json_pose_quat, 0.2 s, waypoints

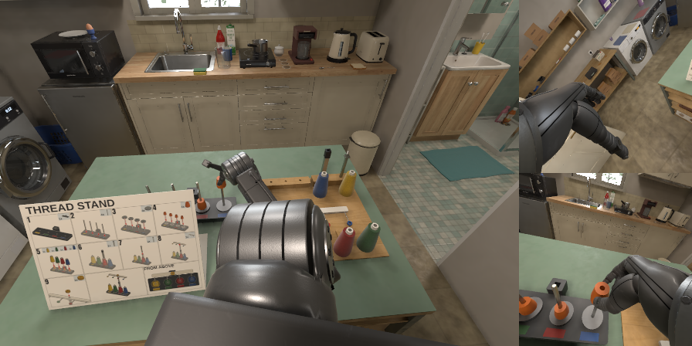R 293 -643 166, 47 -2 -88, -2 -100 1, 13, tips 12 22 104, 12 58 106, 6 36 61, -8 34 54, -18 33 49. L 447 158 581, 0 0 -100, -100 0 0, 81, tips 13 10 103, 18 -89 104, 3 -90 105, -11 -90 102, -24 -88 86. Base. Head -80 42. Camera 66 -83 728, 13 -73 -67, -98 -17 0
{"right": {"position": [0.293, -0.643, 0.166], "rotation": [0.009, 0.970, -0.009, 0.243], "gripper": 0.013, "thumb": [0.012, 0.022, 0.104], "index": [0.012, 0.058, 0.106], "middle": [0.006, 0.036, 0.061], "ring": [-0.008, 0.034, 0.054], "little": [-0.018, 0.033, 0.049]}, "left": {"position": [0.447, 0.158, 0.581], "rotation": [0.000, 0.708, -0.707, -0.001], "gripper": 0.081, "thumb": [0.013, 0.010, 0.103], "index": [0.018, -0.089, 0.104], "middle": [0.003, -0.090, 0.105], "ring": [-0.011, -0.090, 0.102], "little": [-0.024, -0.088, 0.086]}, "base": [0.000, 0.000, 0.000], "head": [-1.397, 0.734]}

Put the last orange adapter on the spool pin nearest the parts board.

{"right": {"position": [0.295, -0.643, 0.110], "gripper": 0.009, "thumb": [0.012, 0.025, 0.104], "index": [0.012, 0.054, 0.105], "little": [-0.018, 0.033, 0.048]}}
